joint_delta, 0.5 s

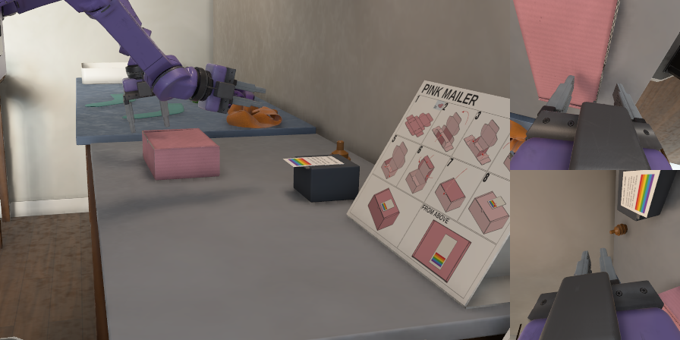R joints 122 46 25 104 -39 43 46, 676 -269 211, 95 21 -23, -23 -5 -97, 20. L joints 111 14 56 100 -63 -68 8, 473 16 108, 14 0 -99, -99 1 -14, 75. Torso joints 754. Base. Camera 304 -1638 401, 25 94 -24, 97 -26 1

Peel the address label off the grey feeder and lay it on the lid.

R499500482479566597439500 L499500500500499501500500
